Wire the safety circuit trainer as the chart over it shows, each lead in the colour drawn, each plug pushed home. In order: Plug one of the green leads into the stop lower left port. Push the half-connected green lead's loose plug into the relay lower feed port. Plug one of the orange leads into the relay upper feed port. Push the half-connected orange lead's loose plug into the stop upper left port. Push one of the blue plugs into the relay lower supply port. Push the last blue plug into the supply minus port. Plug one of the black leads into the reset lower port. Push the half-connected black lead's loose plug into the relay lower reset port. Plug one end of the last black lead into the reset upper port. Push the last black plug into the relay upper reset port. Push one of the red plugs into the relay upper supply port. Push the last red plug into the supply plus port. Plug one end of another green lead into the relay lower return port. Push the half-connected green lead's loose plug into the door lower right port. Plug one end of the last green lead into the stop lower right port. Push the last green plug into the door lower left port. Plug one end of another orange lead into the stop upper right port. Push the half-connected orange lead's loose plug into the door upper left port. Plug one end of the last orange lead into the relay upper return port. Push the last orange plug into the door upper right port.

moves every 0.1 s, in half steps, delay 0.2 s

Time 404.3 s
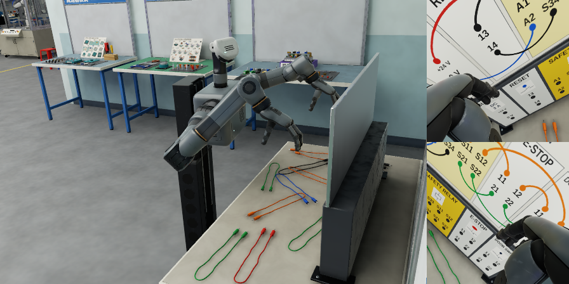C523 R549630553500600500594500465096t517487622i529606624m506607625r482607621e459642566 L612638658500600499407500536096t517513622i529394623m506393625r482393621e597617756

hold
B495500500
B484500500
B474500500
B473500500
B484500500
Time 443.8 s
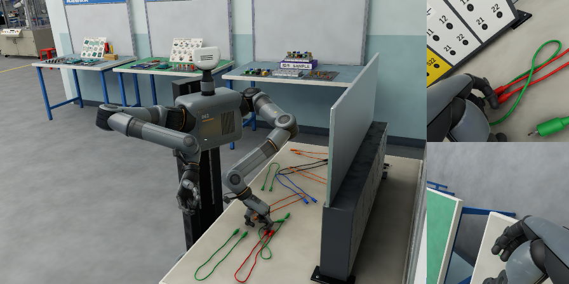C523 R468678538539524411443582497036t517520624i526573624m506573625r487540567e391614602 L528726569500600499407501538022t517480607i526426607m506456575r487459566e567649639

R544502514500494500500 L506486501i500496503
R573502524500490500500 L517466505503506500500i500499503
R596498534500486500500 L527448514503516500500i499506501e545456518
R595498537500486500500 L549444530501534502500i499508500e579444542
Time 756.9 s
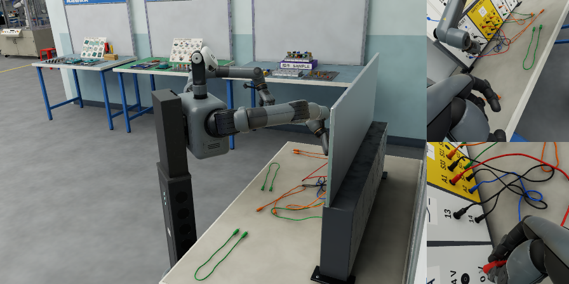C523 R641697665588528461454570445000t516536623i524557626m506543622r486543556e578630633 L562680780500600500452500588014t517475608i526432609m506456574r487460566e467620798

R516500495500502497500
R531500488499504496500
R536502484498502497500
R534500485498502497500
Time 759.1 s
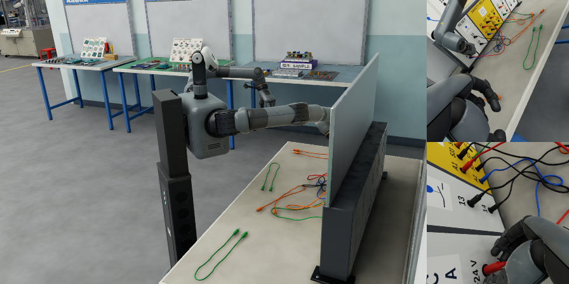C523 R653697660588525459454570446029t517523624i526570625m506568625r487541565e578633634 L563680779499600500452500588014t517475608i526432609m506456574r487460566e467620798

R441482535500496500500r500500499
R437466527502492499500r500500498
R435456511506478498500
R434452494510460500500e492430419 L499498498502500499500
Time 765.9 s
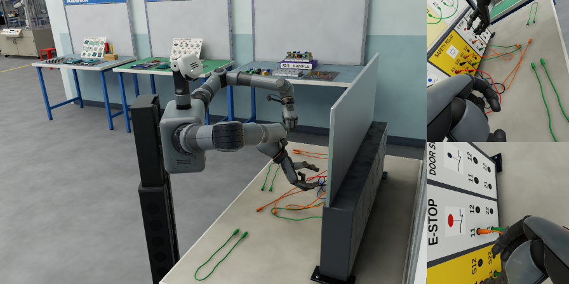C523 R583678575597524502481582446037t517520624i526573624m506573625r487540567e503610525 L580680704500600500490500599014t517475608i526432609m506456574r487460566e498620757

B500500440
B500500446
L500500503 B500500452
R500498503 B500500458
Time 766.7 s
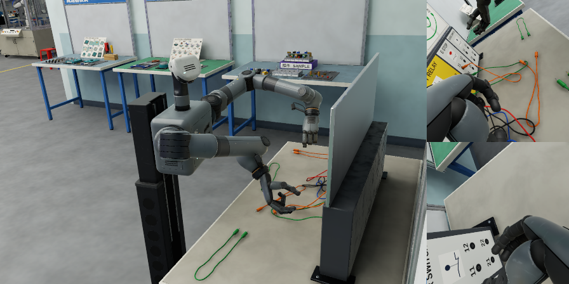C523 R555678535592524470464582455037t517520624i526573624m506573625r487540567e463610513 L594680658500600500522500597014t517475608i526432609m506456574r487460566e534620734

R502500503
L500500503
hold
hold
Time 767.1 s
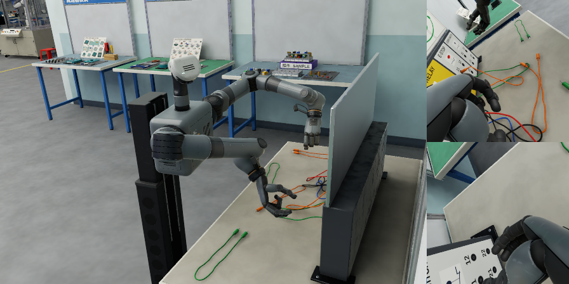C523 R551678531591524466462582457037t517520624i526573624m506573625r487540567e458610512 L595680651500600500527500596014t517475608i526432609m506456574r487460566e538620731

L500498500500498500500
hold
L500500500500500500500
hold
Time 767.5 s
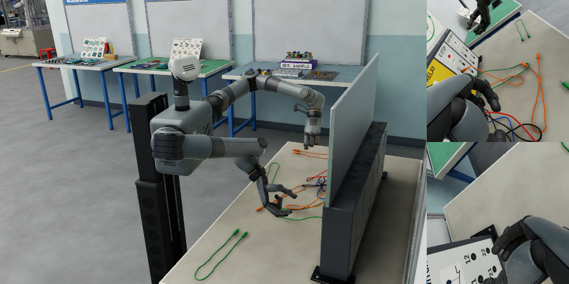C523 R551678531591524466462582457037t517520624i526573624m506573625r487540567e459610512 L595680652500600500526500597014t517475608i526432609m506456574r487460566e538620731

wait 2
R497500500 L478506492500516500500
R496500501 L456514484500534500500
R496500501 L430526474500552500500
L414538466500566500500
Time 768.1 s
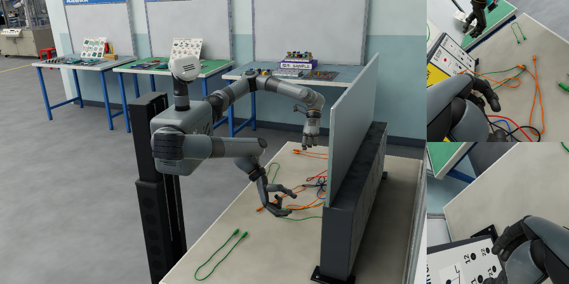C523 R551678531591524467462582457037t517520624i526573624m506573625r487540567e459610512 L592681651500600500533500594014t517475608i526432609m506456574r487460566e538620731

L409554465501572502500
L409564465501572502500e532522469
L410576467501570502500e536526461
L413582467498568501500
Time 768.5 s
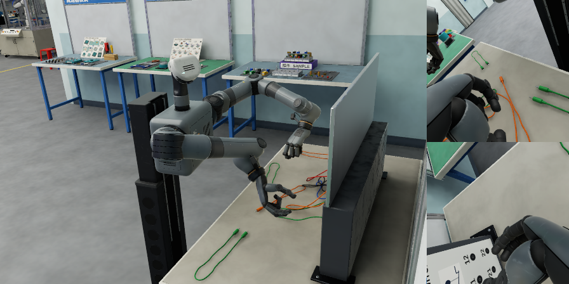C523 R550678531591524466462582457037t517520624i526573624m506573625r487540567e458610512 L574691644500600500573500568014t517475608i526432609m506456574r487460566e542624728

L417588469498564501500
L422588473500558500500
L437576479500546500500
L458556485500532500500
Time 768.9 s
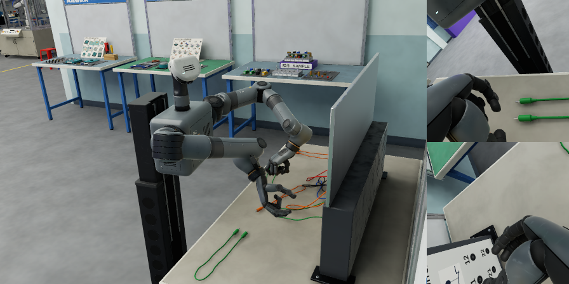C523 R550678531591524466462582457037t517520624i526573624m506573625r487540567e458610512 L558706638500600500595500530014t517475608i526432609m506456574r487460566e550631719

L477530493500518500500
hold
hold
hold
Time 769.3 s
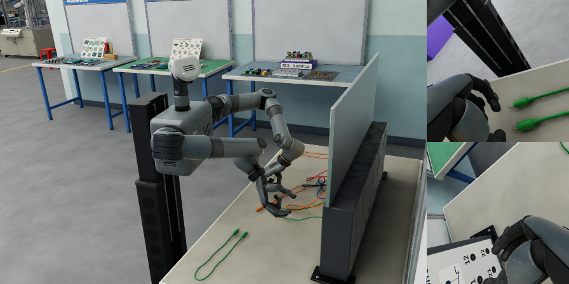C523 R550678531591524466462582457037t517520624i526573624m506573625r487540567e458610512 L548719635500600500600500504014t517475608i526432609m506456574r487460566e554639712

hold
hold
L500500497
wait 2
L500498500
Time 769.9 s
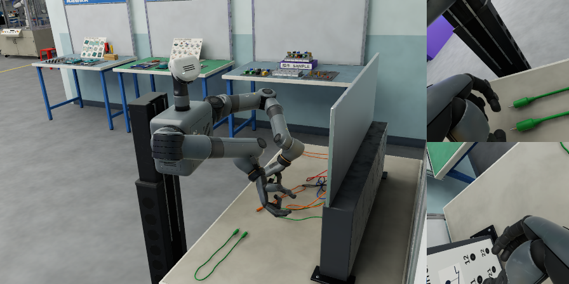C523 R550678531591524466462582457037t517520624i526573624m506573625r487540567e458610512 L548719635500600500600500504014t517475608i526432609m506456574r487460566e554639711

hold
hold
L504522518500496500500e496496508
L509544531500492500500e491508517
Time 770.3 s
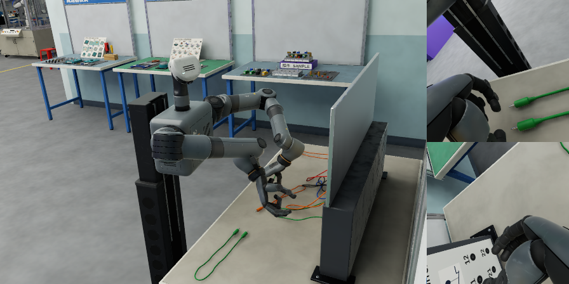C523 R550678531591524466462582457037t517520624i526573624m506573625r487540567e458610512 L548719634500600500600500504014t517475608i526432609m506456574r487460566e554639711

L508548527e493518513
L504540512500496500500e498516501
L501522502
L500508500
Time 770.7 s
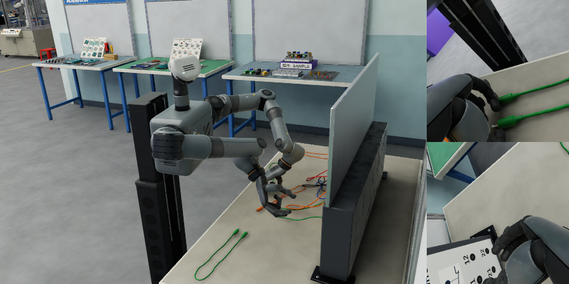C523 R550678531591524466462582457037t517520624i526573624m506573625r487540567e458610512 L549727639500600500600500508014t517475608i526432609m506456574r487460566e553641714

hold
hold
hold
Lt500497501i500503501
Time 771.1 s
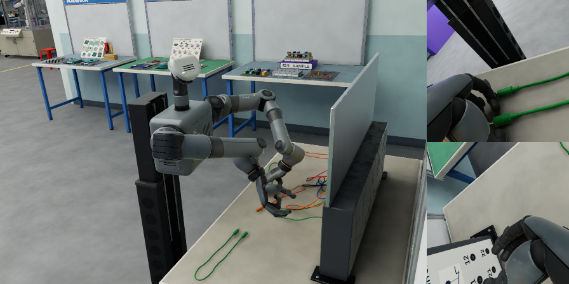C523 R550678531591524466462582457037t517520624i526573624m506573625r487540567e459610512 L549728639500600500600500509014t517475607i526433608m506456574r487460566e553641713

Lt500496500i500504500
Li500504500
Lt500497500i500505500
hold
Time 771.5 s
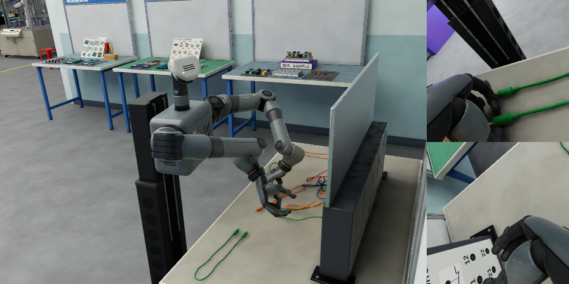C523 R550678531591524466462582457037t517520624i526573624m506573625r487540567e459610512 L549728639500600500600500509011t517473607i526435609m506456574r487460566e553641713

Lt500498501i500504501
Lt500498501i500504501
Li500504501
Lt500498500i500505500
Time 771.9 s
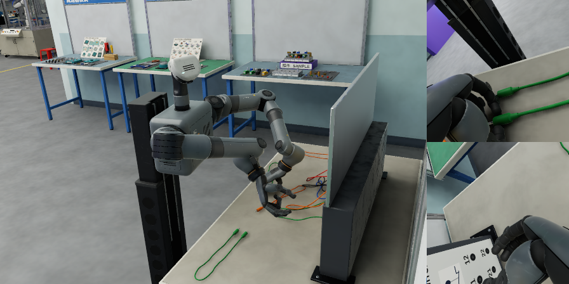C523 R550678531591524466462582457037t517520624i526573624m506573625r487540567e459610512 L549728639500600500600500509005t518470607i525440608m506456574r487460566e553641713

Lt500501500i500501500
Lt500497499i500503498m500500499r500500499
Lt501494498i500505497m500500497r500500497
R501500504 L500500500t501492497i500507496
R502502522502496499500 L499490498m500500497r500500497
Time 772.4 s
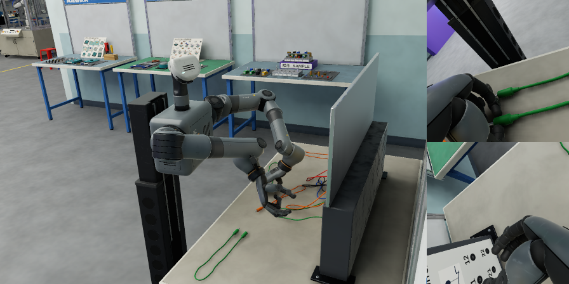C523 R550678531591524466462582457037t517520624i526573624m506573625r487540567e459610512 L549728639500600500600500509002t518469607i525443608m506456574r487460566e553641713

R505506545503494498500 L502474496500498500500t501491497i499508496m500500497r500500497
R508510568503490498500 L510454484500486500500m500500497r500500497
R510512584506488498500 L524440469500470500500m500500497r500500497
R511512591508486497500 L539434449500452503500m500500497r500500497
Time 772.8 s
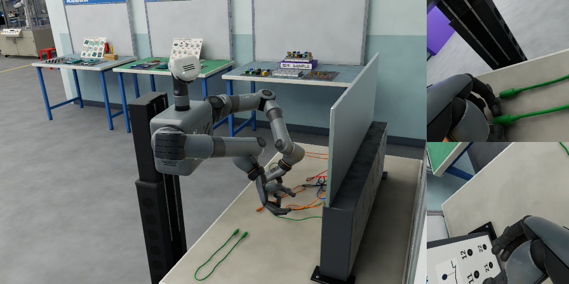C523 R551678536592524469464583457037t517520624i526573624m506573625r487540567e461610512 L549726639500600500600500509000t517467607i525445608m506456570r487460562e553640714

R510512589506486498500e563500524 L549432433499440506500e505478491
R511512588505486496500e565500527 L552436428497434510500m500500497r500499498e507480489
R511512588506486495500e565504530 L554440429496434511500e504484489
R510512589508486497500 L552448430493434513500e504490492
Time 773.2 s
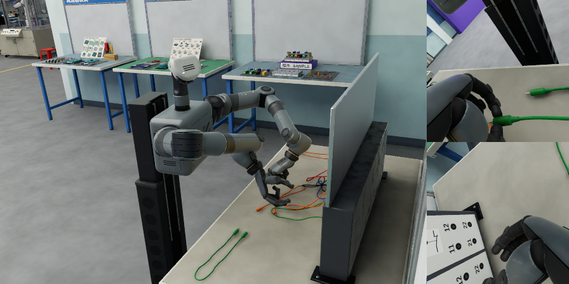C523 R553680552595523477469585457037t517520624i526573624m506573625r487540567e474610516 L555714631499600500594501535000t516467607i525445608m506456567r487460559e553636713

R508510591508486497500 L552454430490432516500m500499498r500499499e504492492
R510512589506486498500 L552460433487434516500
R513512590506486498500 L553464435482436517500
R513512587508486497500 L550472437480436516500
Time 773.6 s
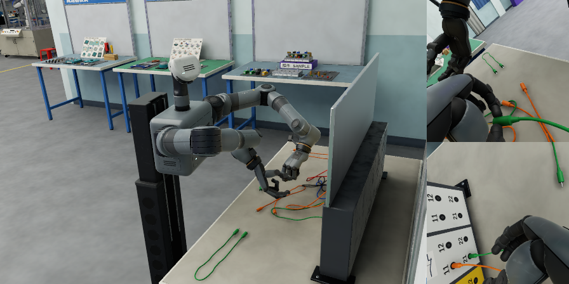C523 R556683574597521489477588459037t517520624i526573624m506573625r487540567e488612523 L567700613489599493560512579000t516467607i525445608m506456564r487459557e554633711

R517514579506488495500e551518541 L545480444478440515500
R529520556503490498500e541516539 L534486455480454511500
R539522533502494499500 L522492470484468505500
R538520513 L510500484
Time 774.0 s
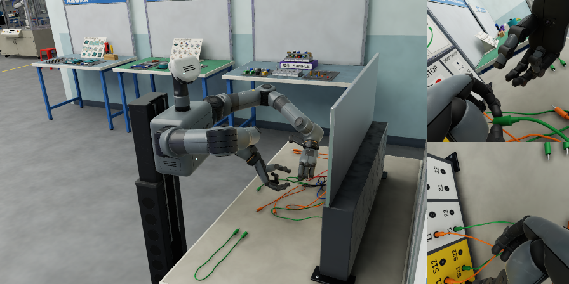C523 R559686592598518499483590460037t517520624i526573624m506573625r487540567e500616532 L578694599484595474517529594000t516467607i525445608m506455563r487458557e554633711

R530514502
R514506499
L498500501
L498498501500498500500
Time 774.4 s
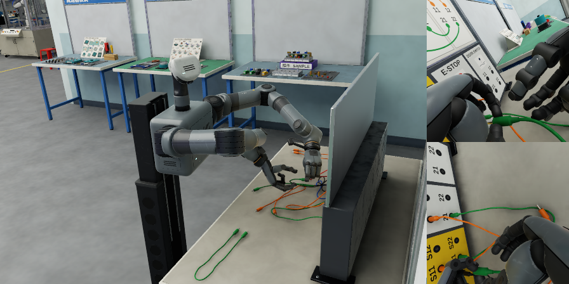C523 R567690597598518501484591461037t517520624i526573624m506573625r487540567e505620537 L581692595486593465503535593000t516467607i525445608m506455563r487458557e554633711

hold
R500500500 L500500500500500500500t503491496r500499499
hold
hold
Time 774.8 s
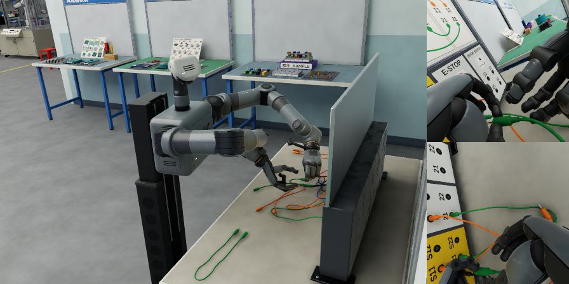C523 R567690597598518501484591461037t517520624i526573624m506573625r487540567e505620537 L581692595486593465502536593000t516467607i525445608m506455563r487458557e554633711

R515506503499508496500t500505500i500497500m500496500
R532510505497516490500t500506500i500496500m500495500
R539514507494518487500t500506500i500496500m500495500
R536512507494516489500i500496500m500496500
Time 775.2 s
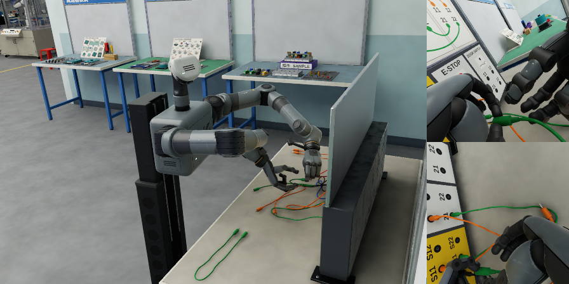C523 R569690597599517499484591461035t517521624i526573624m506573625r487540567e506621538 L581692594486593465503536593000t516467607i525445608m506455563r486457556e554633711

R521508504497510492500t500503499i500499500m500499500
Rt500507498i500497500m500497499r500500498
Rt500501500i500500501m500499500r500501500
Rt500504499i500498499m500497499r500500499
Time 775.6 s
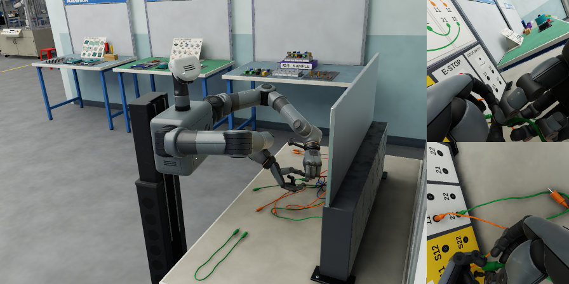C523 R576692597599509488487590459024t517527624i525568624m506567625r487540567e511625546 L581692595486593465502536593000t516466607i525445608m506455563r486457556e554633711

Rt500497501i500499500m500500501r500500501
Rt500502501i499494500m500496501 Lt504492497i499508496
Rt500502501i500497501
Rt500504500i500495500m500494500
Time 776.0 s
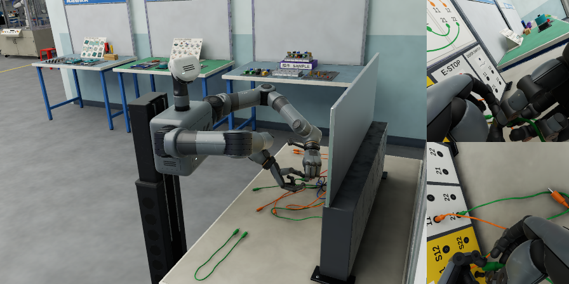C523 R576693597599508488487590459018t517531623i525566624m506565624r487540566e511625546 L581692594486593465503536593000t516466607i525445608m506455563r486457556e554633711

Rt500505500i499494500m500494500
Rt500505500i499494500m500494500
Rt500500499i499494500m500494500
Rt500499499i500499499m500494499
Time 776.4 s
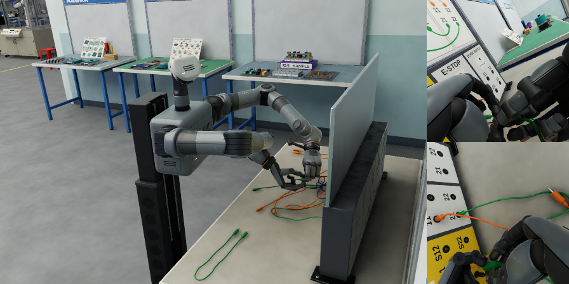C523 R576693597599508488487590459012t517533624i525562625m506560625r487540566e511625546 L581692595486593465503536593000t517467607i525445609m506455563r486457556e554633711

Rm500494499
Rm500494500
Rt500502500i500497500m500499500
Rt501514496i499491497m500495496r500500499
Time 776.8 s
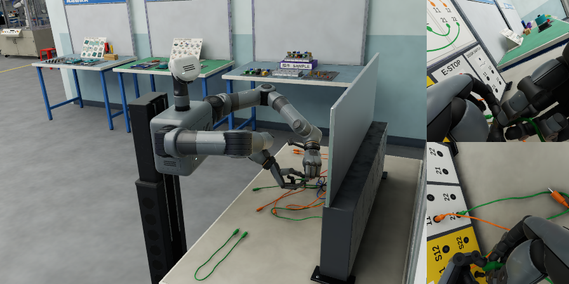C523 R576693597599508488487590459007t517532623i525559625m506552625r487540566e511625546 L581692595486593465503536593000t517467607i525445609m506455563r486457556e554633711

R503498500500502500500t503526490i499485494m500489492r500500497
Rt504532486i499482493m500486492
R500500500m500490495r500500497
Rt505528487r500500497
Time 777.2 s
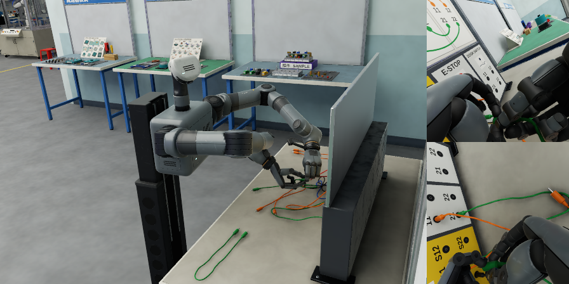C523 R576693597599508487487590459000t516536623i524558625m506547622r487540565e511625546 L581692595486593465503536593000t517467607i525445609m506455563r486457556e554633711

Rt505529487i498480492m500491495
Ri498479492r500500497
hold
Rt505530486m500491494r500501497
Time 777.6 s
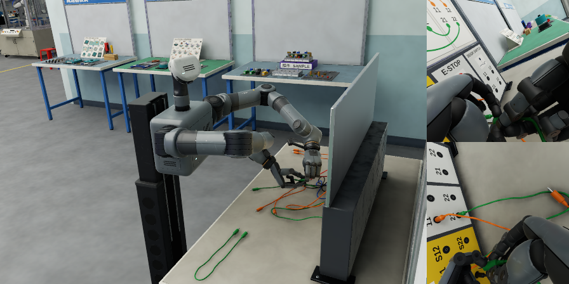C523 R576693597599508487487590459000t516538622i525559626m506544621r487540561e512625546 L581692595486593465503536593001t517467607i525445609m506455563r486457556e554633711

Lt502495498i500505498
Lt500499500i500501500
Ri498478491m500490494r500501498 Lt500501500i500499500
Lt500501500i500498500
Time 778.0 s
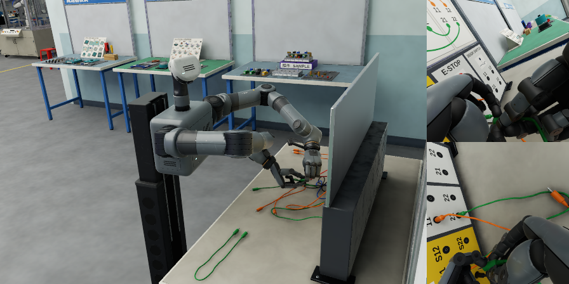C523 R576693597599508487487590459000t516538623i525559626m506544621r487541558e512625546 L581692595486593465503536593001t517467607i525445609m506455563r486457556e554633711

Lt500502499i500498499
Lt500502500i500497500
Lt501508501i501491500m500501504r500501503
Lt501510500i501491500m500501507r500501505
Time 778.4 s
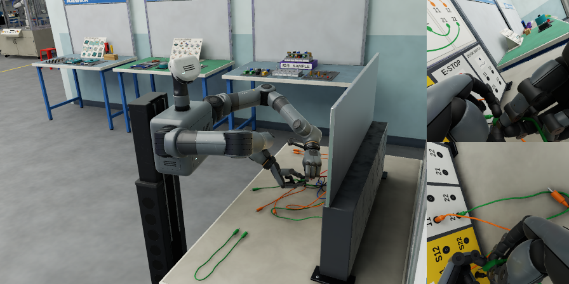C523 R576693597599508487487590459000t516538623i525559626m506543622r486542557e512625546 L581692595486593465503536593004t517469608i525443609m506455563r486457556e554633711

Lt501508500m500501509r500500506
Lm500500506r500501505
Lm500500504r500501505
L503498500m500500503r500501504
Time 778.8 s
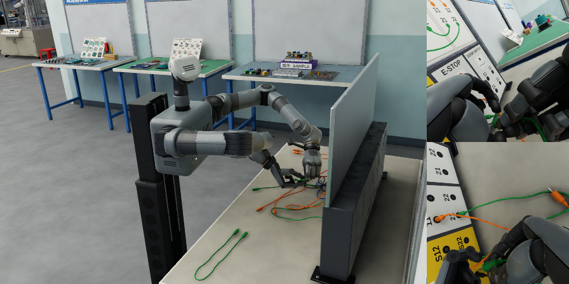C523 R576693597599508487487590459000t516538623i525559626m506543621r486542556e512625546 L581692595486593465503536593016t517478608i526434609m506457570r487458561e554633711

L510490503t501500500r500501503
L520478509502498499500t500499500
R502498499498500501500 L528472529506496498500t500497500
R503496498497502502500 L527474560513494497500t499496500e482466529
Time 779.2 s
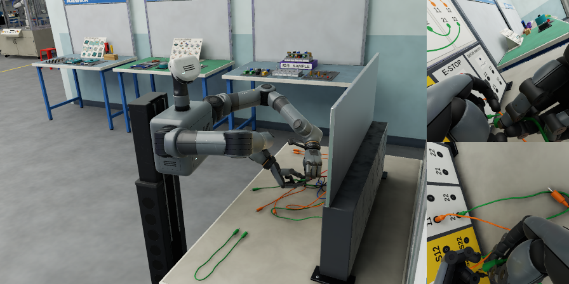C523 R576693597599508487487590459000t516538623i525559626m506543621r486542556e511625546 L582691595486593465503536593018t518479608i526433609m506457575r487459566e554633711

R516488488492508509500 L521476588518492496500e469456548
R536472471481518521500 L517480604519490495500t500498500e458460559
R551470455474524528500 L516482613521488494500e452460559
R556488448472526530500 L516486613522488495500
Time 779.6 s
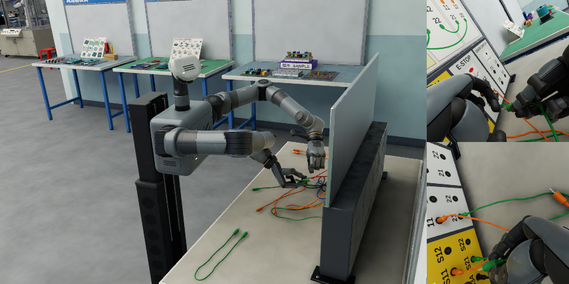C523 R578692596598511484483589457000t516538623i525559626m506543621r486542556e512625547 L587686606489595472499528596014t517476608i526433609m506457575r487460566e550627717

R552520446476522524500 L516484613522488495500
R539558453486512514500 L514486611522488495500
R530582464493506508500 L514484604521490494500
R518590478 L510486589519492495500
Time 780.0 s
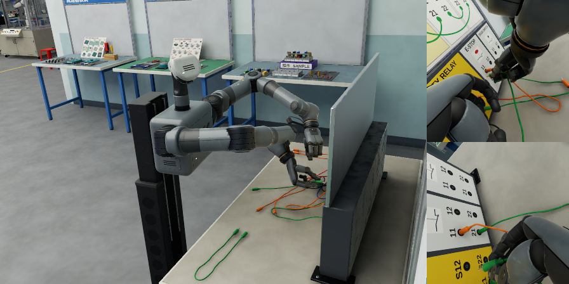C523 R588690585590526464458573447000t516538623i525559626m506543621r486542556e515625554 L591683631496599486491513599013t517475608i526433609m506457575r487460566e540620729

R513580490 L508490565514494499500
R508566494 L506496536509496498500
R505542496
R502520499 L500500500
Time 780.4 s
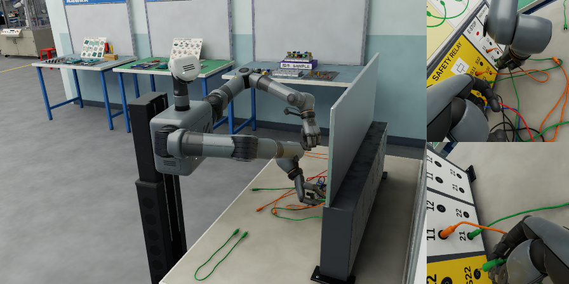C523 R593708579588528461454570446000t516538623i525559626m506543621r486542556e517636558 L594680651500600499485501599013t517475608i526433609m506457575r487460566e530617736

R500504500500500500500
hold
R498498501
hold
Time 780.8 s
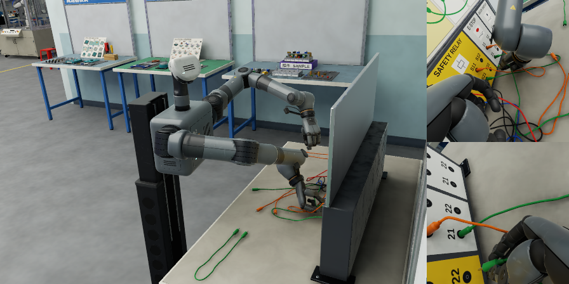C523 R594713579588527461454570446000t516538623i525559626m506543621r486542556e517639559 L594680652500600500484500599013t517475608i526433609m506457575r487460566e530616737

hold
hold
R513498494502500503500
R528498490503502508500
